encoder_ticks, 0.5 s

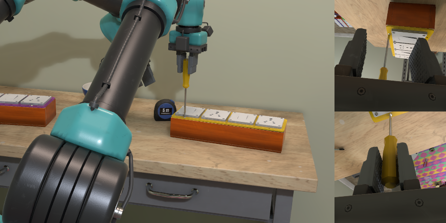R joints -25 62 51 -19 77 -153, 769 21 209, 0 -1 -100, 8 -100 1, 20. L joints -4 54 62 13 67 -91, 761 163 147, -4 -53 -85, 100 -2 -4, 57. Camera -400 -595 506, 82 48 -31, 51 -86 3
1758,2752,2630,1832,2921,304,20,2002,2657,2750,2197,2811,1008,57

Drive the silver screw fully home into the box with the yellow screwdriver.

1762,2751,2636,1835,2913,314,0,2002,2657,2750,2197,2812,1008,57
